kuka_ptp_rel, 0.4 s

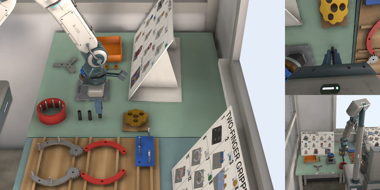R joints -22 37 1 118 -2 25 24, 469 174 47, 1 0 -100, 1 -100 0, 11. Torso joints 497. Base. Camera 632 -1023 1104, -1 77 -64, 100 1 0

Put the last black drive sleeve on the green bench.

PTP_REL {A1 -0.67, A2 1.30, A3 -0.61, A4 -0.13, A5 -0.15, A6 -1.42, A7 0.50}
GRIP(21.5)
